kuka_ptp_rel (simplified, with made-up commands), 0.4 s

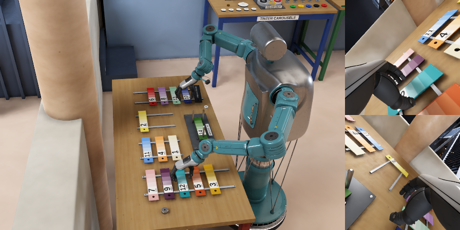R joints 105 56 -110 133 45 -73 88, 450 -204 98, 0 -1 -100, 100 0 0, 51, tips 15 13 125, 21 80 125, 4 80 126. L joints 98 63 -111 98 56 -42 53, 563 357 43, 0 0 -100, -100 1 0, 51, tips 15 -14 125, 21 -80 125, 4 -80 125. Torso joints 296. Base. Camera 822 1532 1333, -13 -78 -61, -99 15 2

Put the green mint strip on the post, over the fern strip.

R: PTP_REL {A1 -1.06, A2 12.78, A3 -4.76, A4 -8.35, A5 -1.06, A6 15.70, A7 -14.35}
R: GRIP(51.4)
L: PTP_REL {A1 -0.09, A2 -0.06, A3 -0.02, A4 -0.10, A5 -0.03, A6 0.08, A7 0.02}
L: GRIP(51.0)
